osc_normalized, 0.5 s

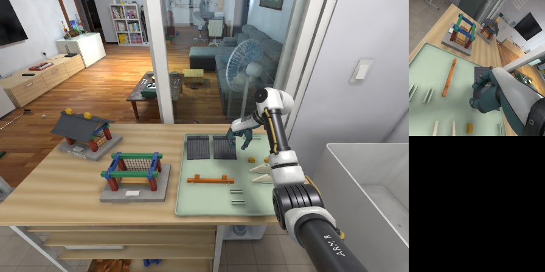R 600 -311 158, 0 0 -100, 57 82 0, 23, tips 15 28 125, 23 66 126, 6 65 125, -10 40 66, -21 39 60. Base. Camera 94 -28 630, 77 -22 -60, -27 -96 1

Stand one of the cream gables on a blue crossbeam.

[-0.095, -0.126, -0.071, 0.002, 0.005, -0.350, 0.52, 0.000, 0.000, 0.000, 0.000, 0.000, 0.000, 0.000, 0.000, 0.000, 0.000, 0.000, 0.000, 0.000, 0.000, 0.000, 0.000, 0.000, 0.000]
